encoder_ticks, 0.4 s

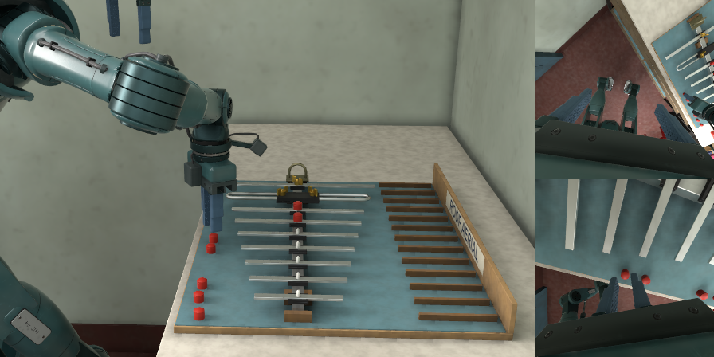R joints 30 85 -54 127 -108 74 56, 303 -353 53, 0 0 -100, -22 -98 0, 23. L joints 110 14 -81 101 -68 99 -90, 352 -10 337, 0 0 -100, 0 -100 0, 110. Torso joints 386. Base. Camera -374 -1314 564, 60 72 -34, 77 -64 0
2386,3015,1438,3496,818,2891,2683,23,3303,2209,1124,3199,1278,3174,1028,110,386,0,0,2048

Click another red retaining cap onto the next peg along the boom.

2371,3001,1426,3479,795,2873,2682,23,3303,2209,1124,3199,1278,3174,1028,110,386,0,0,2048
